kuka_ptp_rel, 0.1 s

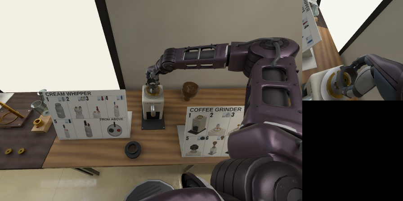R joints 102 55 -117 102 64 -43 49, 557 -215 291, 0 0 -100, 98 20 0, 51, tips 12 9 105, 21 72 106, 5 72 105, -8 36 47, -18 35 43. Torso joints 749. Base. Head -22 51. Camera 122 -31 724, 58 -23 -78, -37 -93 0

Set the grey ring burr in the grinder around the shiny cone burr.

PTP_REL {A1 -1.08, A2 -0.11, A3 -0.02, A4 -0.43, A5 -0.85, A6 0.84, A7 0.13}
GRIP(36.4)
